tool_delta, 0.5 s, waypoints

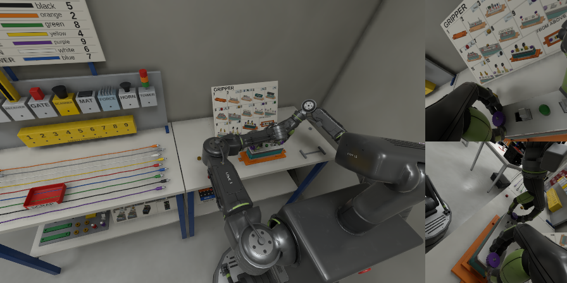R 422 720 708, 0 100 -1, -91 0 -41, 25, tips 15 26 125, 24 66 125, 6 66 125, -10 40 57, -22 41 52. L 258 719 662, 0 100 1, 57 1 -82, 25, tips 13 -25 124, 24 -65 125, 7 -66 125, -10 -41 58, -22 -40 53. Base. Camera 815, 5 72 69, 100 -7 0

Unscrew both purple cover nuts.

R499499501500499608499t500500500i500500500m500500500r499501500l501500500 L499501500499499607499t500500500i500499500m499498500r500501506l501500503 B500500500
